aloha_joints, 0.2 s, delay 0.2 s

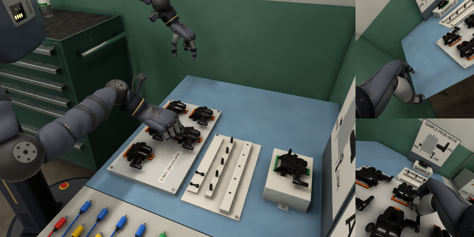R joints 28 28 -67 104 -18 -80 100, 523 -103 27, 34 9 -94, 86 -44 27, 5, tips 15 34 125, 15 63 126, 7 44 68, -10 41 61, -21 40 55. L joints 86 63 -110 98 70 -31 22, 567 298 122, 1 0 -100, -91 42 -1, 45, tips 15 -6 124, 15 -87 125, 6 -44 74, -10 -40 66, -22 -39 60. Torso joints 769. Base. Camera 533 -740 552, 0 81 -59, 100 -1 -2
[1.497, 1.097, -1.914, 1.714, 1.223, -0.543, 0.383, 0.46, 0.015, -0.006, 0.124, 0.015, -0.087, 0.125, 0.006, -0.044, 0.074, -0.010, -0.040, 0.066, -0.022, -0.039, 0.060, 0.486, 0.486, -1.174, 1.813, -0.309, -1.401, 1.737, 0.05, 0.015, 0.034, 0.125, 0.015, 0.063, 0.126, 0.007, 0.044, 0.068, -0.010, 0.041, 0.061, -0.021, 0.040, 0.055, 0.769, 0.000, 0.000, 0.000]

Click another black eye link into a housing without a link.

[1.497, 1.096, -1.914, 1.713, 1.223, -0.543, 0.383, 0.46, 0.015, -0.006, 0.124, 0.015, -0.087, 0.126, 0.006, -0.044, 0.074, -0.010, -0.041, 0.065, -0.021, -0.039, 0.060, 0.482, 0.483, -1.176, 1.798, -0.315, -1.389, 1.744, 0.00, 0.015, 0.038, 0.123, 0.016, 0.057, 0.124, 0.007, 0.044, 0.069, -0.010, 0.041, 0.061, -0.021, 0.040, 0.055, 0.769, 0.000, 0.000, 0.000]
